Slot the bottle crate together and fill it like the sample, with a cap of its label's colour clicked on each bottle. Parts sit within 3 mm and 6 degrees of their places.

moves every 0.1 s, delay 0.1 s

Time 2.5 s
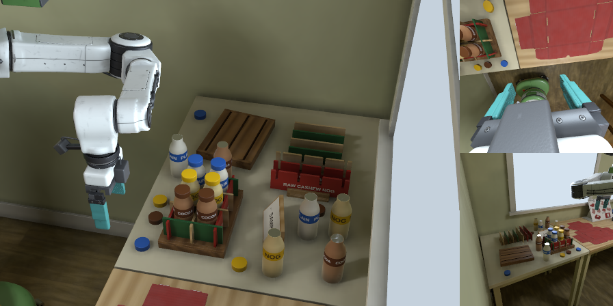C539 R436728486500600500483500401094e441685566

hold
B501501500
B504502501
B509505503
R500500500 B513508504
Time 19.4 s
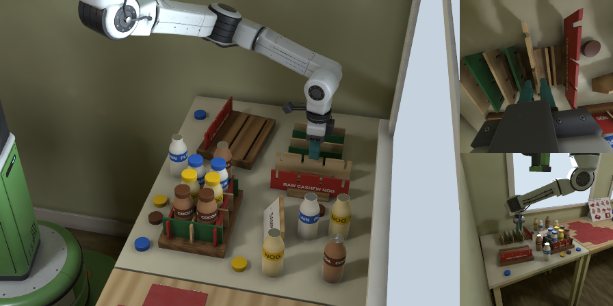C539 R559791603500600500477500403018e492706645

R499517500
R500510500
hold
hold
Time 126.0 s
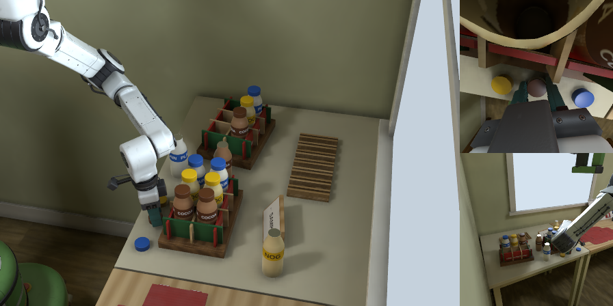C539 R448808559514599502516500401038e409735634

R500500500500500500490
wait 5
R500492500
R500482500
R500468500
R502457501
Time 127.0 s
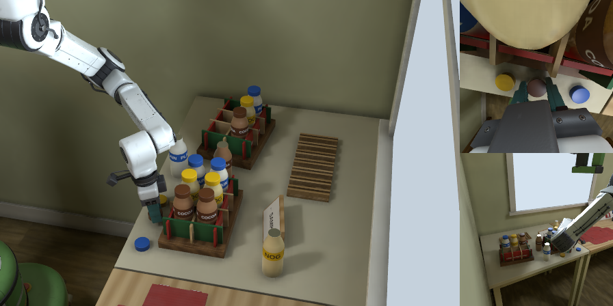C539 R448801559514599502516500401038e410733635

R506450505500501500500e512485509
R510449509
R514450513500501500500
R518451515500501500500
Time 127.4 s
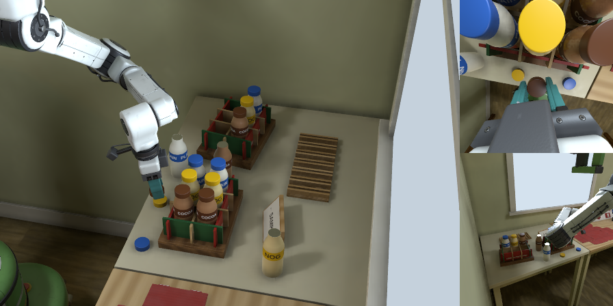C539 R451779562514599502515500401038e414726639

R520452518500502500500
R522455519500502500500e518466515
R526464523500502500500e517458519
R532476527500503500500e509465516
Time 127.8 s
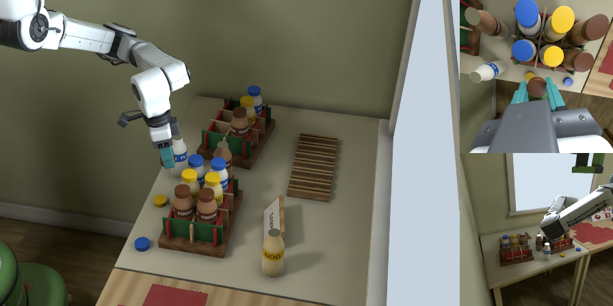C539 R461761571514599501512500401038e421713645

R536490532500503500500e499477513
R539500535500503500500
R541507536500503500500
R540511535500503499500
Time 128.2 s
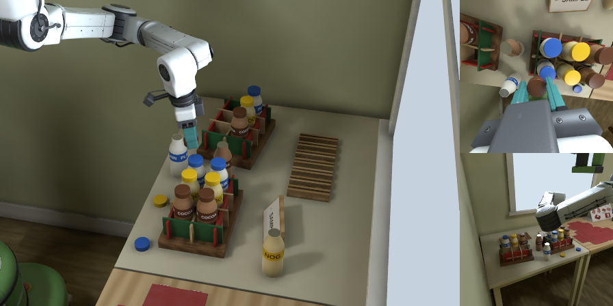C539 R477760585513599501507500400038e420706650

R538514533500503499500e498503500
R534514531500503499500e500505497
R526512523
R517508515501501499500
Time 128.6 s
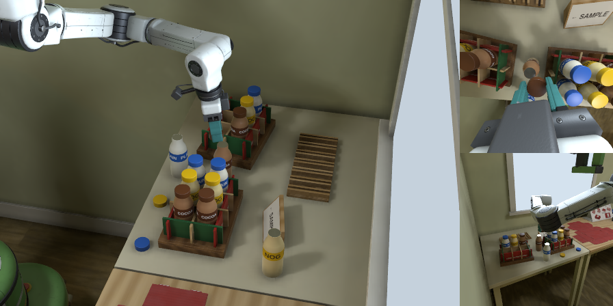C539 R492765597514599500504499400038e420707650

R508504507
hold
R500499500500500500500
hold
R500502499
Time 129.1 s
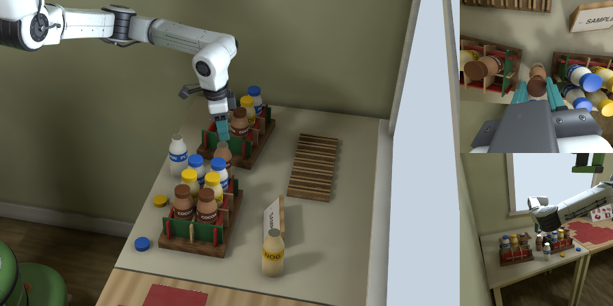C539 R494766599514599500503500400038e420707649

R499511499
R499521499
R499522499
R499518500
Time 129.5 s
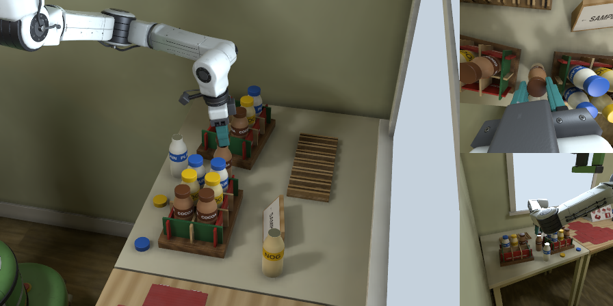C539 R494773599514599500503500400038e419710648

R499514500
R500512500
R500510500
R500511500
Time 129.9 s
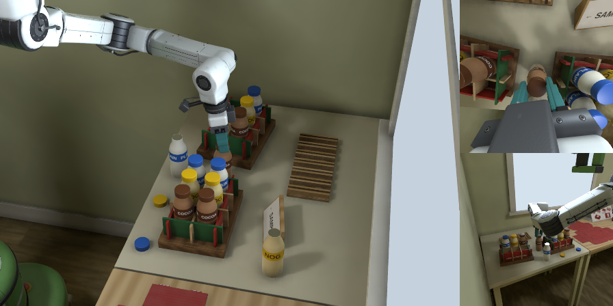C539 R494777599514599500503500400038e419712647

R500512500500500501500
hold
hold
R500504500e502498501
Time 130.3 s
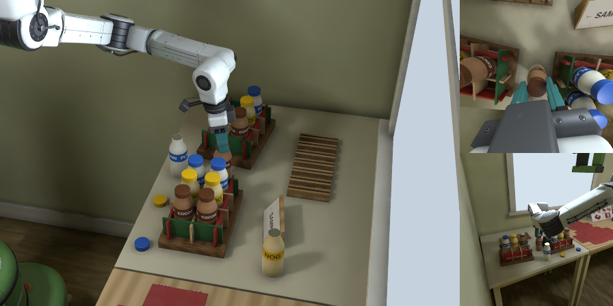C539 R494777599514599500503500400038e419712647

R500495500
R500476500
R499457501
R497450507
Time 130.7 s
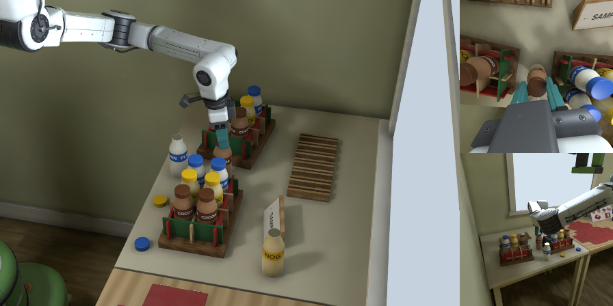C539 R494768599514599500503500400038e420708649

R494452515e494474515
R491459526e486475518
R489467535e479480518
R491479543e474488516
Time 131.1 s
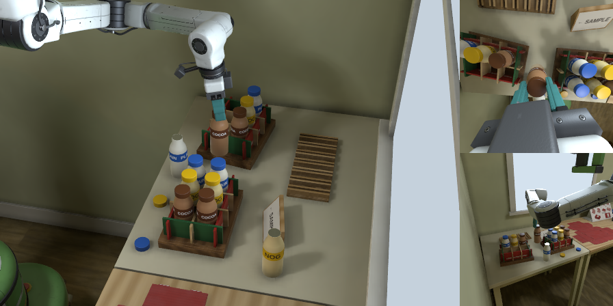C539 R490751609514599500503500400038e414699656

R495490547e475491513
R500500548e479495509
R504506545e485498506
R506506535e491500503
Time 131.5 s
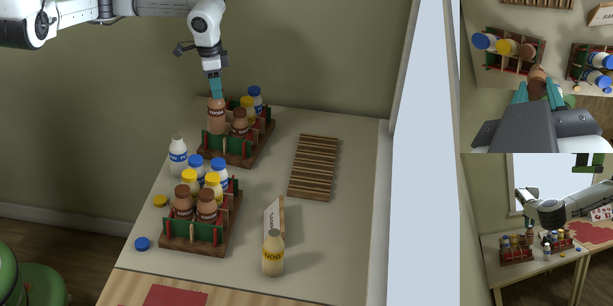C539 R490750629513599500503500400038e406696660

R505504523e497500501
R503501511e498499501
Re499499501
hold
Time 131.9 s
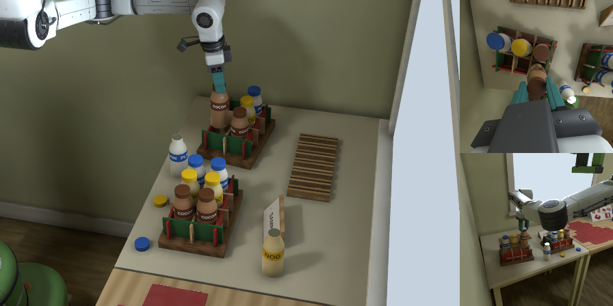C539 R492751635514599500503500400038e405696660

hold
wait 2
R501507499500500499500
R501516499
R501523499
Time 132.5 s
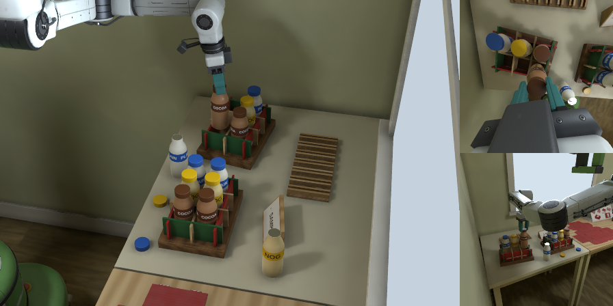C539 R492755635514599500503500400038e405698660

R500526499
R500528499
R500528500e499512495
R499521500e499507497
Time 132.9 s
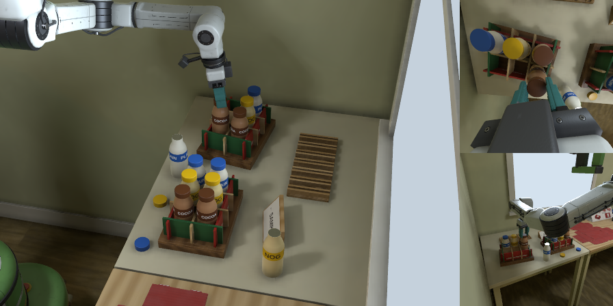C539 R492767635514599500503500400038e404705657

R499512500
hold
R500501500
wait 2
R500501500500501500514
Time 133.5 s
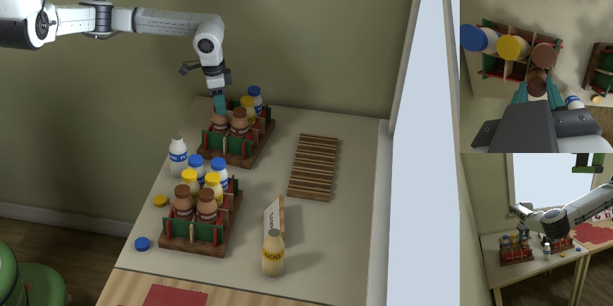C539 R492770635514599500503500400038e404706657

R500500500
R500500500500500500500
hold
hold
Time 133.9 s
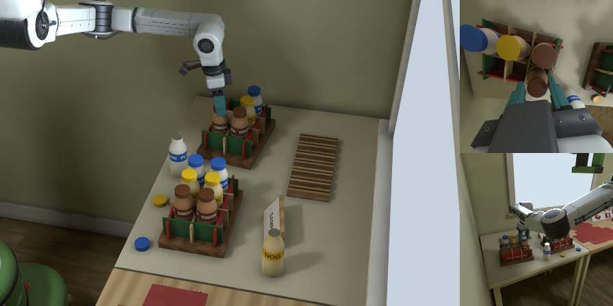C539 R492770635514599500503500400052e404706657

hold
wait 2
R499492499
R499484497
R497476490
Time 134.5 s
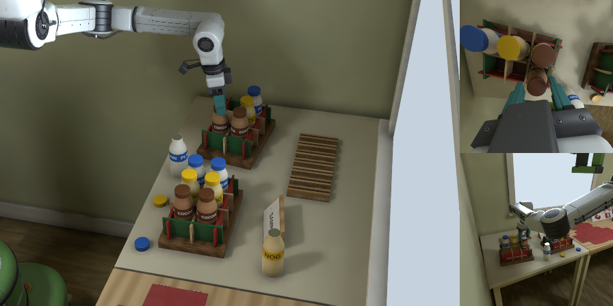C539 R492767634515599500503500400052e404704658

R493474481500500501500
R488480470
R485491460500500502500e505498499
R482498454e507502497
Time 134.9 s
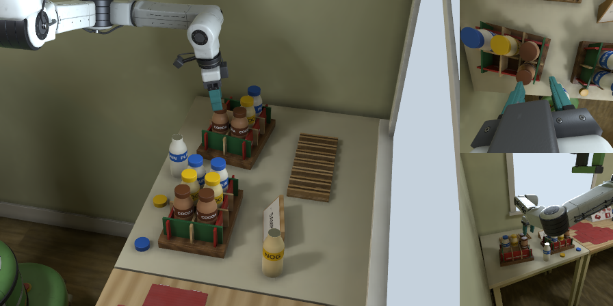C539 R487759623513599500503500400052e405702658

R480499452500500502500
R479500452499500503500
R479501451499500503500
R478501452500500502500e515508490
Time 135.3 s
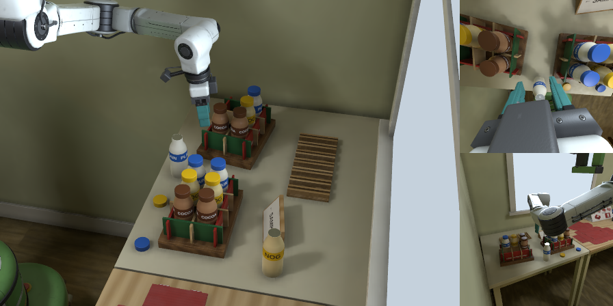C539 R478759602510600500503500400052e409706655

R477500451500500502500e518508489
R476501452500500503500e520510486
R475501452e521512483
R475500451499500502500e522513480
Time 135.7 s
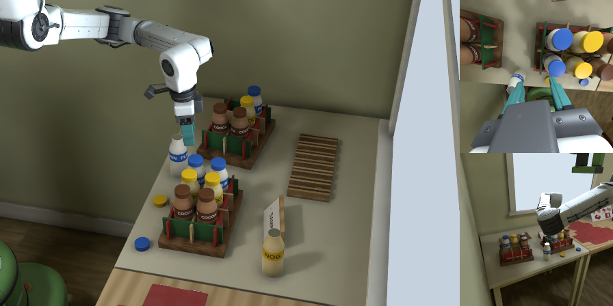C539 R468759582507600501503500400052e418710649

R474502451499500502500e528506480
R475507454500500502500e530501480
R475514457500500502500e525508477
R477525461500500502500
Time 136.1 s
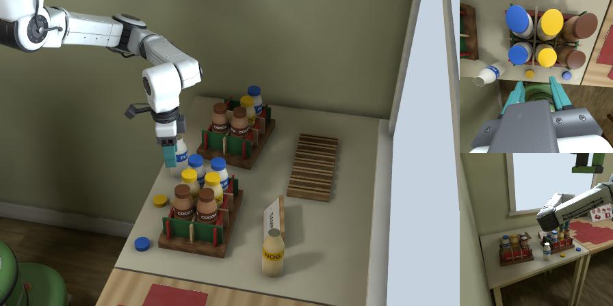C539 R457763562505600500503500400052e429712640

R479534465500501502500
R480538467
R480540468499500501500
R482543470499500501500
